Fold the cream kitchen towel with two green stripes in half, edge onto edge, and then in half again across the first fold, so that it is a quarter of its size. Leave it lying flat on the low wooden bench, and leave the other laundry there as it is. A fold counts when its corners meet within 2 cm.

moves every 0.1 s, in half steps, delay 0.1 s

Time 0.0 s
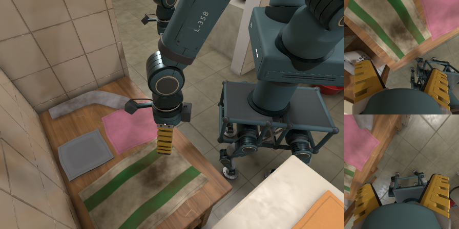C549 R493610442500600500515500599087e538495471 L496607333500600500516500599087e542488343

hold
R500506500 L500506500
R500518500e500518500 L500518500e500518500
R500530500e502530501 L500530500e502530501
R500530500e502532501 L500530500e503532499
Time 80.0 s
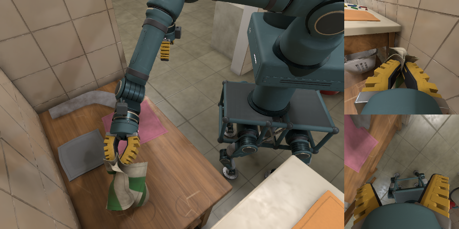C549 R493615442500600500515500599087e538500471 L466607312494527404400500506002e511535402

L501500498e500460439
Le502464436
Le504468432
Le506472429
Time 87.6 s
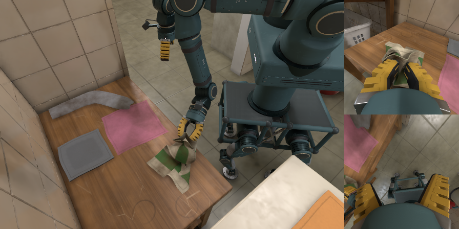C549 R493615442500600500515500599087e538500471 L510651359459541418411500545025e512549410

L517478529507498500513
L516472524522496499500
L516468517540494499500
L514468504555492498500
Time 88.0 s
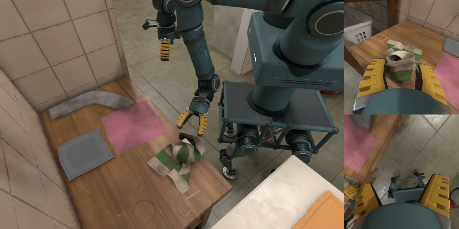C549 R493615442500600500515500599087e538500471 L514645365460549422410496543058e512537408

L513474494560492497506
L512476488560492497500
L510478487560492497503
L508478486560492497500
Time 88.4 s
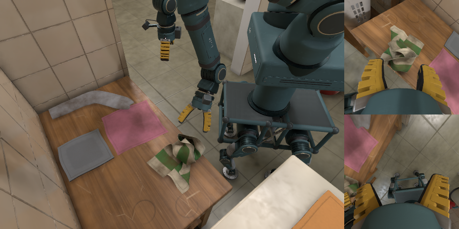C549 R493615442500600500515500599087e538500471 L517640364466577447407482533069e515518384

L508478486562492498503
L509478489562492498500
L507476488559492499500
L507480488549494500500
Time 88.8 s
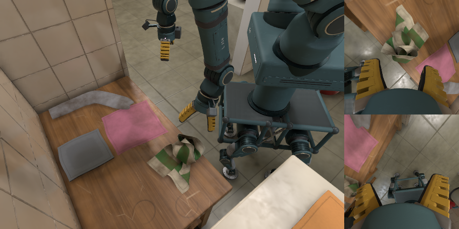C549 R493615442500600500515500599087e538500471 L518636362469592478406473519073e523508360

L506484490538496500500
L501492494522498499500
hold
hold
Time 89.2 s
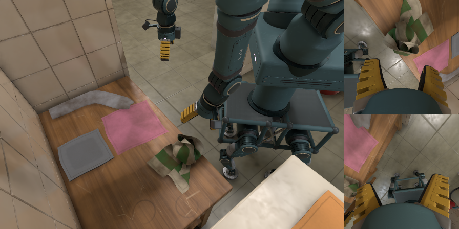C549 R493615442500600500515500599087e538500471 L519632360470595503405470508073e536503340

hold
L489502491500490496496
L473506479501476491484
L451510465502458485500
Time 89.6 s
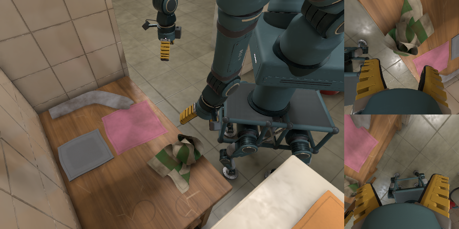C549 R493615442500600500515500599087e538500471 L518632359472596502404472504073e536503341

L439516454504444482472
L426520448505436480500
L425524447506438478493
L427536451504450482500
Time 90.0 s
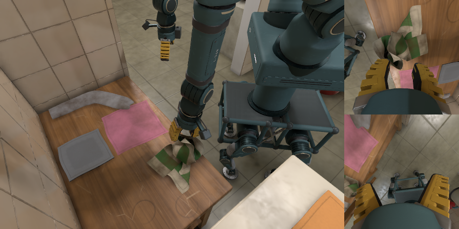C549 R493615442500600500515500599087e538500471 L503637348488599497409488460042e526506354

L432552454505462484495
L445564459506472487500
L454566465506478490500
L469562479504486493500
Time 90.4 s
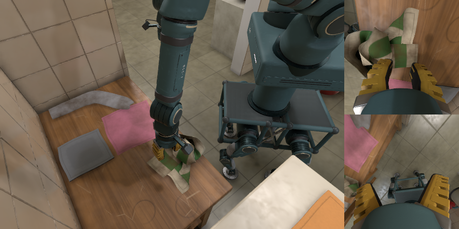C549 R493615442500600500515500599087e538500471 L490649340499600499420498440039e515522365

L484554488
L494546494
L499542497
L500538500
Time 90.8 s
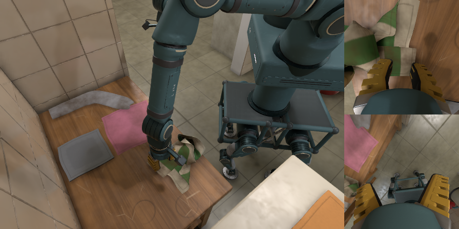C549 R493615442500600500515500599087e538500471 L488659338500600500422500438039e513533364

L502534501
L499520502
hold
L500506500500500500496
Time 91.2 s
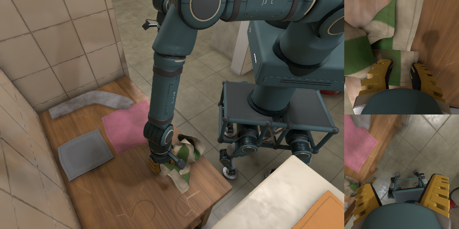C549 R493615442500600500515500599087e538500471 L488663339500600500421500438039e512537363

hold
hold
hold
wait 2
L500504500500500500496
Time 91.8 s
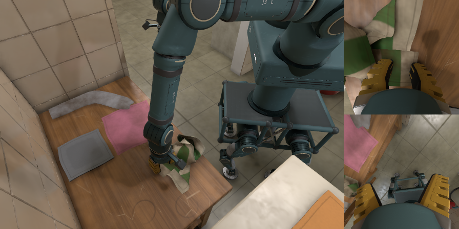C549 R493615442500600500515500599087e538500471 L488663339500600500421500438037e512537363

L500506500500500500509
hold
L503506502500508500500
L505508508500524500500
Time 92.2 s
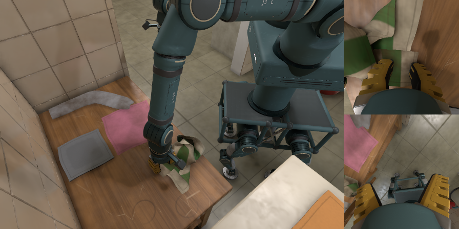C549 R493615442500600500515500599087e538500471 L488663339500600500421500438037e512537363

L508506514500538500500
L512506519500548500500
L512506519500554500497
L513506522500558500500
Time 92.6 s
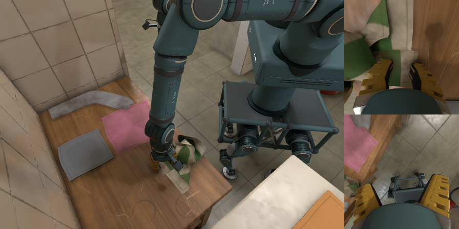C549 R493615442500600500515500599087e538500471 L489663341499600500407499462037e513535361

L513506522501558498500
L514506523501558498500
L518506525500556500500
L521506527500556500500
